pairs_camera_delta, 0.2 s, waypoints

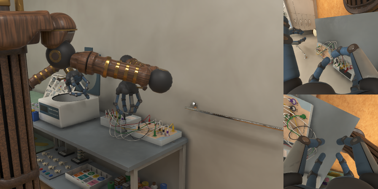R -81 94 1766, 1 97 23, -93 10 -37, 60, tips 0 -40 179, 39 0 178, 0 40 179, -40 0 179. L -393 -5 2033, 53 79 -30, -84 54 -4, 13, tips 0 16 163, 146 0 157, 0 -16 163, -146 0 157. Base. Camera 755, -1 -97 -24

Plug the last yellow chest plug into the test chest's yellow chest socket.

done
